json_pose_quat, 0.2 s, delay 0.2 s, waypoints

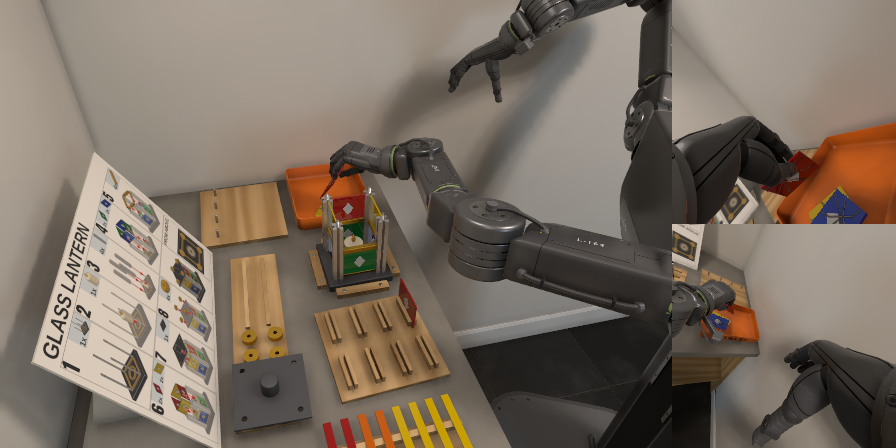R 400 -309 250, 0 0 -100, 95 -32 0, 81, tips 13 -10 103, 18 89 104, 3 90 105, -11 90 102, -24 88 86. L 653 -173 106, 60 -11 -79, -78 14 -61, 0, tips 13 -34 104, 17 -45 105, 3 -45 104, -11 -45 102, -23 -42 92. Base. Camera 450 691 695, 19 -75 -64, -97 -23 -1
{"right": {"position": [0.400, -0.309, 0.250], "rotation": [0.002, -0.813, -0.582, -0.001], "gripper": 0.081, "thumb": [0.013, -0.010, 0.103], "index": [0.018, 0.089, 0.104], "middle": [0.003, 0.090, 0.105], "ring": [-0.011, 0.090, 0.102], "little": [-0.024, 0.088, 0.086]}, "left": {"position": [0.653, -0.173, 0.106], "rotation": [0.206, -0.607, 0.726, -0.248], "gripper": 0.000, "thumb": [0.013, -0.034, 0.104], "index": [0.017, -0.045, 0.105], "middle": [0.003, -0.045, 0.104], "ring": [-0.011, -0.045, 0.102], "little": [-0.023, -0.042, 0.092]}, "base": [0.000, 0.000, 0.000]}

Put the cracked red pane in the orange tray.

{"left": {"position": [0.652, -0.173, 0.097], "rotation": [0.206, -0.603, 0.730, -0.245], "thumb": [0.012, -0.045, 0.100], "index": [0.017, -0.038, 0.102], "middle": [0.004, -0.042, 0.104], "ring": [-0.011, -0.042, 0.101], "little": [-0.023, -0.043, 0.092]}}
